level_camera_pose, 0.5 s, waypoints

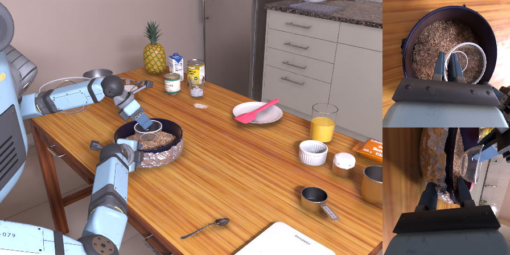R -195 647 1068, 19 47 86, 13 -88 45, 43. L -173 615 1220, 58 82 3, 32 -19 -93, 10. Camera 1461, -1 46 89, 100 2 0
R451662517519547586513412545043 L457654555558582503532481407010

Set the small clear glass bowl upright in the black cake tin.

R451662517519547586513412545031 L457659555558582503532481407000
